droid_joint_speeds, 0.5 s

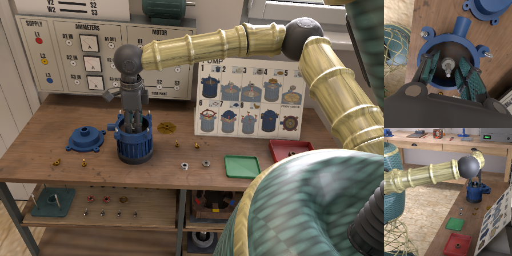R joints 106 17 76 96 104 80 4, 708 114 122, 0 0 -100, 95 -30 0, 46. Torso joints 556. Base. Camera -17 257 693, 71 -35 -62, -38 -92 7

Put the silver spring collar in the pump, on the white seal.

[0.03, 0.00, 0.02, 0.00, 0.03, 0.02, 0.00, 0.59, 0.000, 0.000, 0.000, 0.000]
